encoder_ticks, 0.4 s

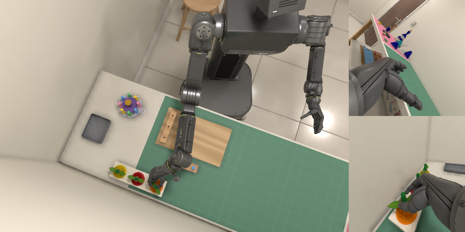R joints 39 6 3 61 -43 -63 115, 696 -392 88, 71 -11 -69, -13 -99 2, 13, tips 13 21 104, 12 57 105, 5 37 62, -8 34 55, -18 34 49. L joints -40 29 9 109 25 22 101, 382 334 77, 77 -64 10, -64 -76 8, 81, tips 13 10 103, 18 -89 104, 3 -89 105, -11 -90 102, -24 -88 86. Torso joints 720. Base. Camera 647 -285 1384, -21 -2 -98, -4 100 -2
2488,2117,2086,2738,1562,1335,3360,13,13,21,104,12,57,105,5,37,62,-8,34,55,-18,34,49,1588,2373,2151,3283,2336,2300,3197,81,13,10,103,18,-89,104,3,-89,105,-11,-90,102,-24,-88,86,720,0,0,2048

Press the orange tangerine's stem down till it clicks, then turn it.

2487,2117,2085,2732,1560,1339,3364,13,13,21,105,12,57,105,5,36,62,-8,34,55,-18,34,49,1588,2373,2151,3283,2336,2301,3197,81,13,10,103,18,-89,104,3,-89,105,-11,-90,102,-24,-88,86,720,0,0,2048
